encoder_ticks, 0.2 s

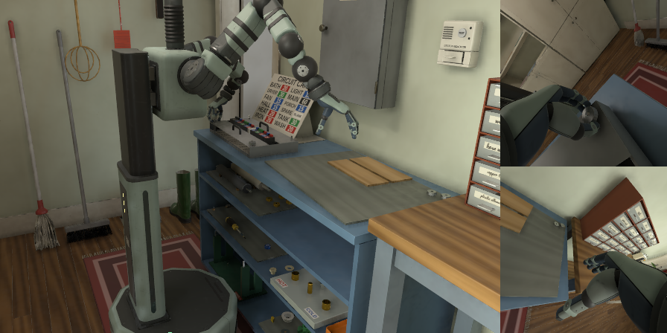R joints 141 5 -78 121 -50 3 -4, 343 -538 247, 0 0 -100, 77 -64 0, 81, tips 13 -10 103, 18 89 104, 3 90 105, -11 90 102. L joints 108 29 8 66 69 -61 104, 387 456 67, -1 0 -100, 100 3 -1, 28, tips 13 -19 104, 20 -60 106, 5 -60 105, -8 -34 55. Torso joints 753. Base. Camera -420 -1484 566, 43 84 -33, 89 -46 1
3648,2107,1160,3421,1483,2081,2006,81,13,-10,103,18,89,104,3,90,105,-11,90,102,3277,2378,2138,2801,2838,1359,3234,28,13,-19,104,20,-60,106,5,-60,105,-8,-34,55,753,0,0,2048

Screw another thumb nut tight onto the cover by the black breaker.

3649,2106,1159,3422,1483,2081,2006,81,13,-10,103,18,89,104,3,90,105,-11,90,102,3231,2422,2142,2682,2849,1187,3394,28,13,-19,104,20,-60,106,5,-60,105,-8,-34,54,753,0,0,2048
